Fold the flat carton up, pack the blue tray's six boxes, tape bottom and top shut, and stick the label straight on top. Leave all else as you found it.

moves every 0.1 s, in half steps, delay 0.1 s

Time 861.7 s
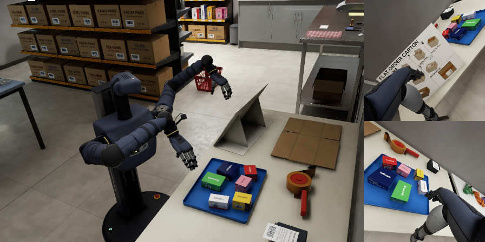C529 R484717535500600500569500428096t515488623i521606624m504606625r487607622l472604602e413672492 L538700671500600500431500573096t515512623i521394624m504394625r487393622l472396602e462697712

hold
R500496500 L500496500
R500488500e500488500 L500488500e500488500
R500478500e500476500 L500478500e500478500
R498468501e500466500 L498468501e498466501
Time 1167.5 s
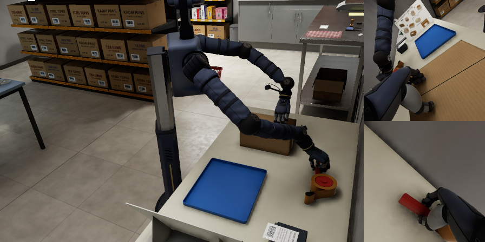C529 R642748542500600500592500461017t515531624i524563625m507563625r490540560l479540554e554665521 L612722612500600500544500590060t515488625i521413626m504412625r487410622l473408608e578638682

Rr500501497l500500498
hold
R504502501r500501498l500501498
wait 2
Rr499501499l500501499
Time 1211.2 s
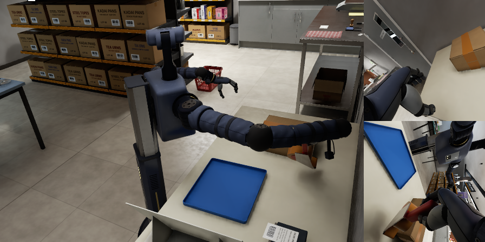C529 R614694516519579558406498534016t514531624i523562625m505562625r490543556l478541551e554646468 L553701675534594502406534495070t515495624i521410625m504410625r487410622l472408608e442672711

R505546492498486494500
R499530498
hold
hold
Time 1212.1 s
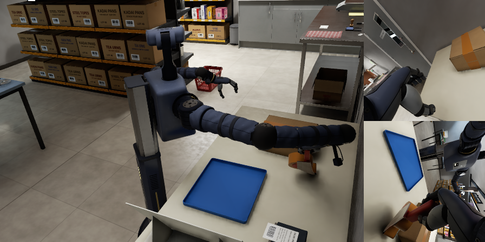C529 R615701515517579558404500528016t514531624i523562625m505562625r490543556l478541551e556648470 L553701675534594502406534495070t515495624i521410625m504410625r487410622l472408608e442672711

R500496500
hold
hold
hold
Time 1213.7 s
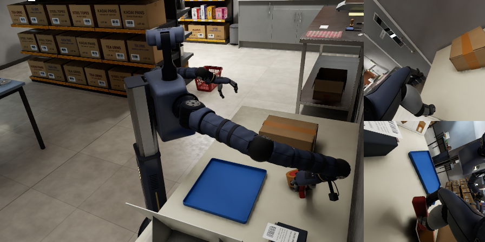C529 R605736491512591541404500528018t514529625i523562625m506562625r490543556l478541551e553660468 L553701675534594502406534495070t515495624i521410625m504410625r487410622l472408608e442672711

R494544489491500503500e503534509
R495542491492502503500i499491497m500491497e501534508
R497542492492500503500e500536513
R497538492492500503500t502518495m500494498e500534513
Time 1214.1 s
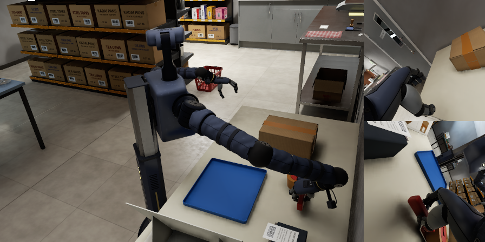C529 R604745488510593535404500528017t517529625i523562625m507560624r490543556l478541551e553668470 L553701675534594502406534495070t515495624i521410625m504410625r487410622l472408608e442672711

R496522495e500522506
R499508498t500517495
hold
hold
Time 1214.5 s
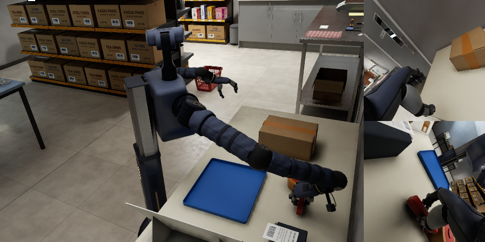C529 R603748488510594534404500528017t517529625i523562625m507560623r490543556l478541551e553671471 L553701675534594502406534495070t515495624i521410625m504410625r487410622l472408608e442672711

R500504500497500499500t500513496i499493497m500497499
Rt500505499i500498499m500499500
R500502500498500501500t500499500i500501500m500501500
Rt500498500i500502500m500502500
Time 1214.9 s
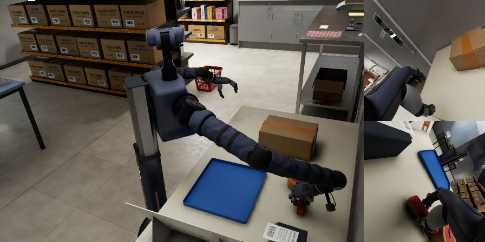C529 R603748488510594533404500529019t516527625i523563625m507561624r490543556l478541551e553671471 L553701675534594502406534495070t515495624i521410625m504410625r487410622l472408608e442672711

Rt500497500i500503500m500503500
Rt501496500i500504500m500504500
Rt500490500i500511501m500512501r500498504l501499504
Rt499489499i501513500m500515501l500499503
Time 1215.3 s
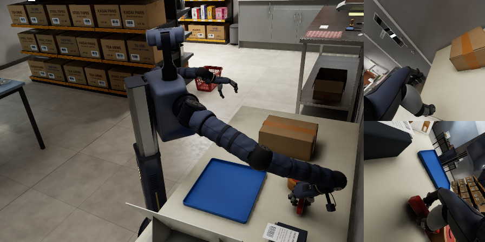C529 R603748487510594533404500529027t517524625i523567625m507565624r490543556l478541551e553671471 L553701675534594502406534495070t515495624i521410625m504410625r487410622l472408608e442672711

R500500500r500498506l501498506
Rl500500503
Rt499499500m500502500r500500504l500500503
Rr500500502l500500502
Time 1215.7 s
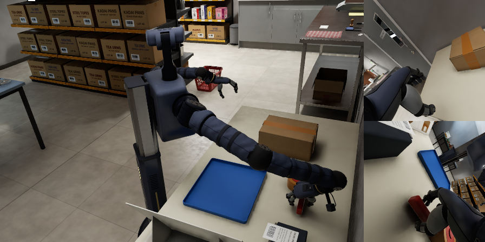C529 R603748488510594533404500529049t516514624i524579625m507578625r490541562l478540557e553671471 L553701675534594502406534495070t515495624i521410625m504410625r487410622l472408608e442672711

Rr500500502l501499502
Rr500500502
R500494500
R500466500r500499501l500500501
R500436500
R498422501
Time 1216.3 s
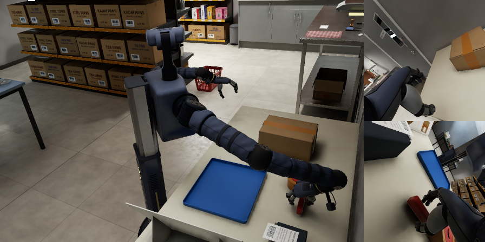C529 R604744488510594533404500529050t515514624i524579625m507579625r490540566l479539560e552668468 L553701675534594502406534495070t515495624i521410625m504410625r487410622l472408608e442672711

R498424501
R500454500
R500486500
hold
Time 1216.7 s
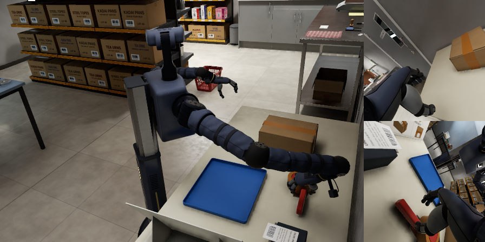C529 R603731487510594532404500529050t515514624i524579625m507579625r490540566l478539560e550664465 L553701675534594502406534495070t515495624i521410625m504410625r487410622l472408608e442672711

hold
R500500500
hold
R498494513503512503500
R495484534507536508500
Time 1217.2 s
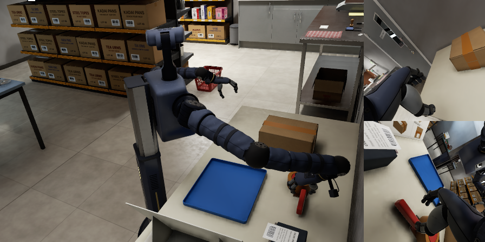C529 R603731488510594533404500530050t515514624i524579625m507579625r490540566l478539560e549664465 L553701675534594502406534495070t515495624i521410625m504410625r487410622l472408608e442672711

R492474550509552512500
R492470554509556512500
R493470556510558511500
R492472554511558513500
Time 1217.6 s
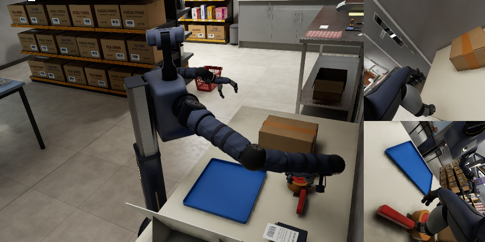C529 R602726498515593533422490562050t515514624i524579625m507579625r490540566l478539560e542662459 L553701675534594502406534495070t515495624i521410625m504410625r487410622l472408608e442672711

R492472554511558513500
R493472556511558513500
R493470556510558511500
R493472556510558511500
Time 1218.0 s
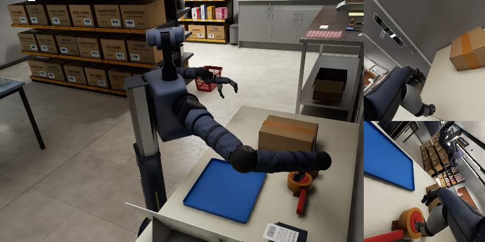C529 R601720510520592533456479587050t515514624i524579625m507579625r490540566l478539560e533657453 L553701675534594502406534495070t515495624i521410625m504410625r487410622l472408608e442672711

R493472556511560513500
R493472556511560513500
R493472556510558511500
R493472556510558511500
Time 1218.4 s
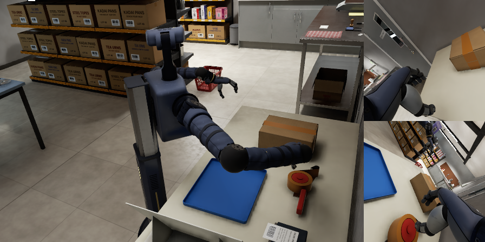C529 R599714522524593529500470595050t515514624i524579625m507579625r490540566l478539560e524652449 L553701675534594502406534495070t515495624i521410625m504410625r487410622l472408608e442672711

R492474550510552509500
R495480538507540508500
R498484530506530506500
R498486529506528506500
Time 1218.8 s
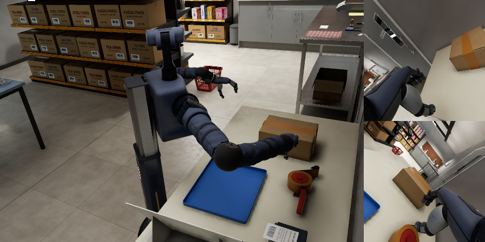C529 R598709532527593525534466588050t515514624i524579625m507579625r490540566l478539560e522650448 L553701675534594502406534495070t515495624i521410625m504410625r487410622l472408608e442672711

R495486527504528505500
R495486527504528505500
R497486527506526506500
R499486526506526506500
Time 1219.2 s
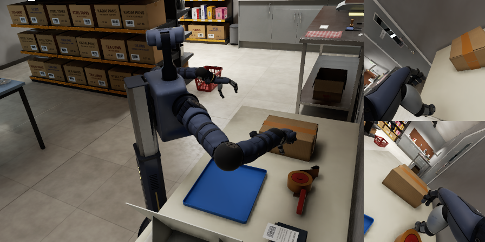C529 R597706538528593523552465578050t515514624i524579625m507579625r490540566l478539560e523650448 L553701675534594502406534495070t515495624i521410625m504410625r487410622l472408608e442672711

R499486526505528507500
R498482535505536507500
R497478544507544508500
R498480535506536506500
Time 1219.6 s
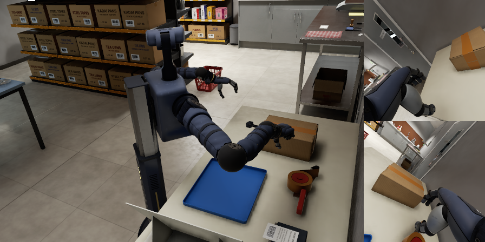C529 R596703544528594520571466562050t515514624i524579625m507579625r490540566l478539560e529655450 L553701675534594502406534495070t515495624i521410625m504410625r487410622l472408608e442672711

R499490515503518503500
R501498502
L499498498
hold
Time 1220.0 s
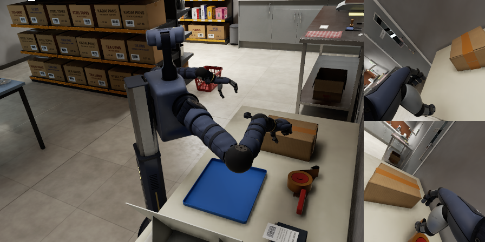C529 R596701547528594519578466552050t515514624i524579625m507579625r490540566l478539560e531656452 L553701675534594502406534495070t515495624i521410625m504410625r487410622l472408608e442672711

hold
hold
R500502500
hold
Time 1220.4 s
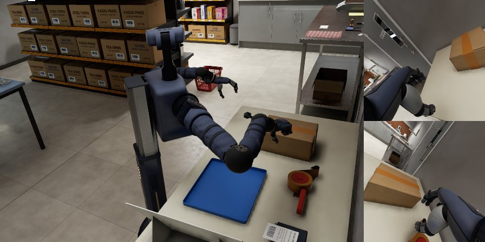C529 R596701548528594519578466552050t515514624i524579625m507579625r490540566l478539560e531656452 L553701675534594502406534495070t515495624i521410625m504410625r487410622l472408608e442672711

hold
hold
B499500504
B495500513
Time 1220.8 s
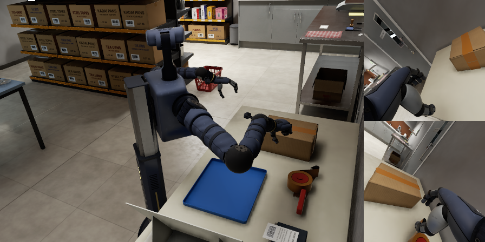C529 R596701548528594519578466552050t515514624i524579625m507579625r490540566l478539560e531656452 L553701676534594502406534495070t515495624i521410625m504410625r487410622l472408608e442672711

B489500527
R496498501 L496498501 B483499540
L494498502 B478499552
R497498503 L494498502 B475499561
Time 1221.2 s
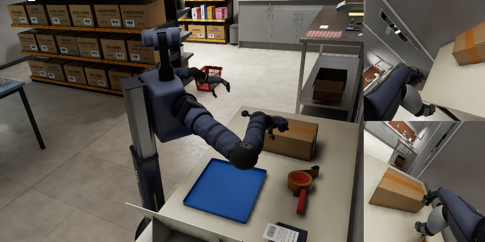C529 R592701560526594522572466560050t515514624i524579625m507579625r490540566l478539560e538657458 L535701683534594506407534485070t515495624i521410625m504410625r487410622l472408608e421672706

B472498569
B470498575
L497500499 B468498577
R498498501 B468497577
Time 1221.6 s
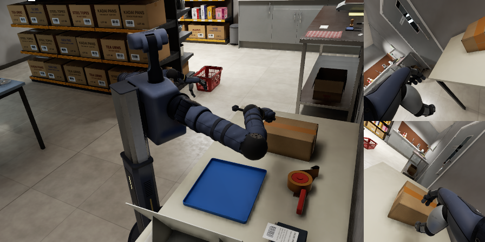C529 R580701584521594527558466574050t515514624i524579625m507579625r490540566l478539560e549657472 L498701691532594513413534465070t515495624i521410625m504410625r487410622l472408608e382671689

B469497576
B471498570
B474498561
R503500497 B477498554
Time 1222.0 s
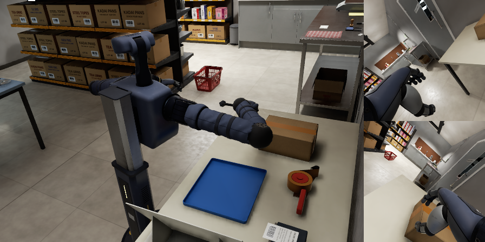C529 R564701604515594530541466585050t515514624i524579625m507579625r490540566l478539560e558657488 L461701691529594519422534448070t515495624i521410625m504410625r487410622l472408608e348671664

B481499543
R502500499 L503500501 B487499530
B493499517
R506504500 L507502502 B499499506
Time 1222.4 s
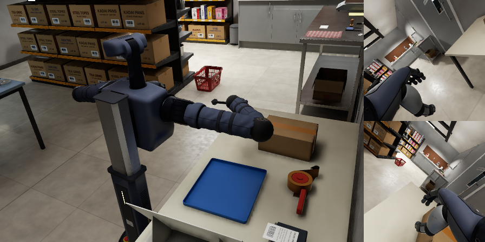C529 R554701611512594532532466588050t515514624i524579625m507579625r490540566l478539560e560657496 L443701688527594522428535440070t515495624i521410625m504410625r487410622l472408608e334671650

B507499500
R502502499 B516499500
B525500503
B534500505
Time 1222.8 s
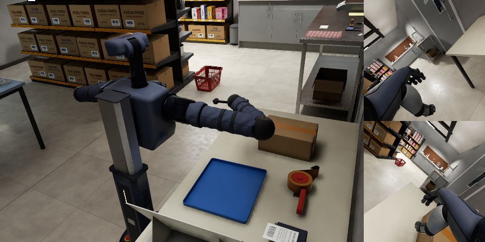C529 R558701616512594532532466588050t515514624i524579625m507579625r490540566l478539560e563656500 L448700693526594522428534440070t515495624i521410625m504410625r487410622l472408608e338672656

B543500506
B550500505
B556500506
B561500506
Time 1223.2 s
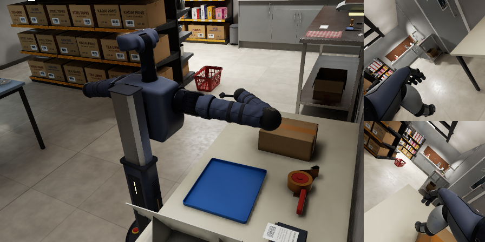C529 R570701635511594532531466589050t515514624i524579625m507579625r490540566l478539560e576656519 L458701710526594522428534439070t515495624i521410625m504410625r487410622l472408608e348672672

B565500506
B568500506
B569500506
B569500506
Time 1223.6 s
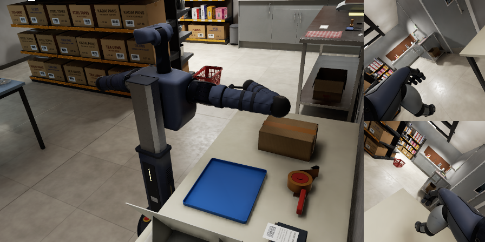C529 R585701661511594532530466589050t515514624i524579625m507579625r490540566l478539560e593656545 L472701735526594523429534438070t515495624i521410625m504410625r487410622l472408608e363672694

B568500506
B566501506
B562501506
B556500504
